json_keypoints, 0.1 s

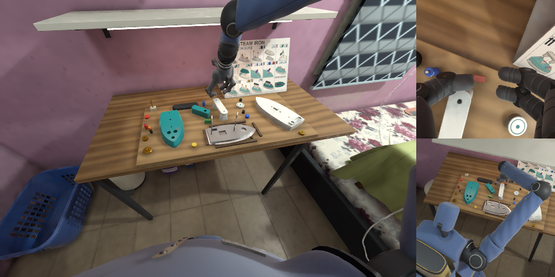R 834 -25 76, 33 9 -94, 53 -84 11, 32, tips 0 -28 159, 15 27 160, -15 27 160. Base. Head 3 48. Camera 134 0 480, 67 3 -75, 5 -100 0
{"arm": {"points": [794.1, -36.5, 188.7, 820.4, -3.6, 73.3, 848.1, -47.2, 79.0], "thumb": [0.0, -27.9, 158.7], "index": [15.2, 26.6, 160.1], "middle": [-15.2, 26.6, 160.1]}, "base": [0.0, 0.0, 0.000], "head": [0.045, 0.837]}

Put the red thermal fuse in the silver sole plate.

{"arm": {"points": [794.9, -35.7, 188.3, 821.3, -2.9, 72.9, 849.0, -46.4, 78.5], "thumb": [0.0, -28.0, 158.6], "index": [15.2, 25.9, 160.0], "middle": [-15.2, 25.9, 160.0]}, "head": [0.045, 0.836]}
